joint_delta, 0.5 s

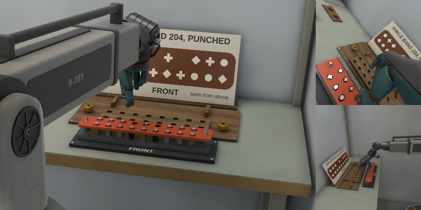R joints -14 84 109 21 -53 -38, 691 223 90, 0 -1 -100, 73 68 -1, 34, tips 15 11 113, 15 84 114, 6 37 87, -9 31 78, -18 32 70. Torso joints 696. Base. Camera -280 -465 604, 78 48 -41, 53 -84 3

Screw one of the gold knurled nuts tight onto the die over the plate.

R473504563589421314485t502512492i502489490m500499498r500500499l500500501
